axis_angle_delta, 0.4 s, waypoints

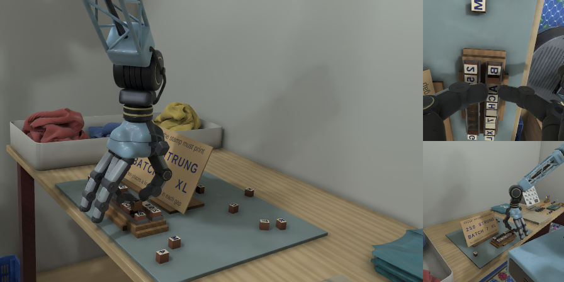R 521 -49 75, 2 0 -100, -97 -25 -2, 12, tips 0 -19 158, 30 100 174, 0 16 161, -30 100 174. Base. Camera 288 -922 443, 40 88 -25, 92 -39 8

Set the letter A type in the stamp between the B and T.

position: 0.0 0.0 -0.2; rotation: 0.22 0.98 -0.05 0.6; gripper: 0.0; thumb: 0.0 0.3 -0.2; index: 0.0 0.0 0.0; middle: 0.0 -0.6 -0.3; ring: 0.0 0.1 0.0
base: 0.0 0.0 0.0
